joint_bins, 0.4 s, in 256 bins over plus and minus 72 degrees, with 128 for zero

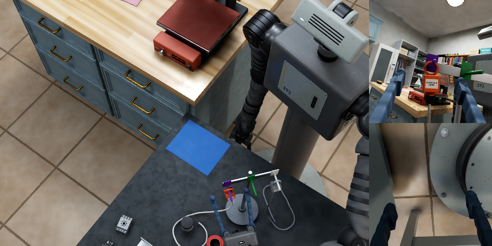R joints -17 5 -11 36 0 -13 0, 63 -254 284, 12 0 -99, -32 95 -4, 124. L joints 55 35 -68 70 -35 110 -132, 497 87 1089, -40 -79 46, -87 48 6, 91. Camera 920 420 2517, -30 -38 -87, -75 66 -3

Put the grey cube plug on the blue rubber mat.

128 128 128 128 128 128 128 255 127 134 126 119 118 148 114 119
